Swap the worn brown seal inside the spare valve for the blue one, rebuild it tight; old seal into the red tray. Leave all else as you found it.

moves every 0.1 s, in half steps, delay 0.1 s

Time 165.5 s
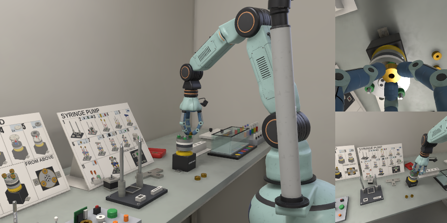C507 R526567611500600500499500400016t500484646i515508646m487508646e575459554

R502500500500612500500
R500500500500614500500
R502500500498614500500
R502500500498614500500
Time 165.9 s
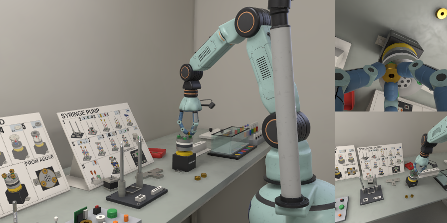C507 R526567612500600500425500434016t500484646i514508646m487508646e575460554

R500500498500614500500
R500500498500614500500
R500500498500614500500
R500500498500612500500
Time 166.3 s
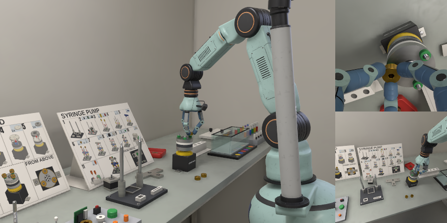C507 R526567612500600500401500514016t500484646i514508646m486507646e574460554

R500500498500612502500
R500502498500612502500
R500502498500612500500
R500500498500614500500
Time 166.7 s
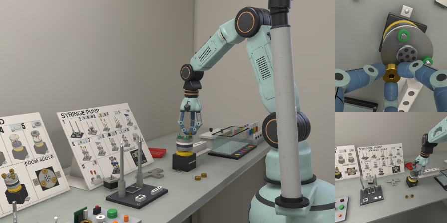C507 R526567612500600500445500584016t500484646i514508646m486508646e575460554

R498500499500612502500
R498502499500614502500
R498502500500612500500
R498500500500612500500
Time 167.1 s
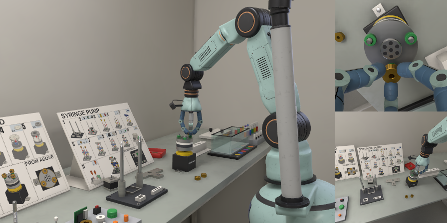C507 R526567611500600500527500596016t500484646i514508646m486508646e575460554

R498500500500612502500
R498502500500612502500
R498502500500614500500
R498502500500614500500
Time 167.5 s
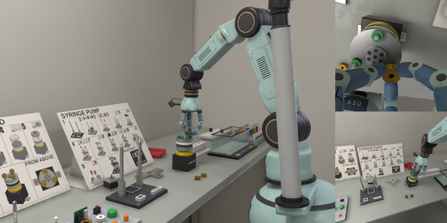C507 R526567611500600500590500544016t500484646i514508646m486508646e575460554

R500502500500614500500
R500500502500612500500
R500502502500614500500t501511495m514494493
R500502502500606500500t501508497i488493494m511495495
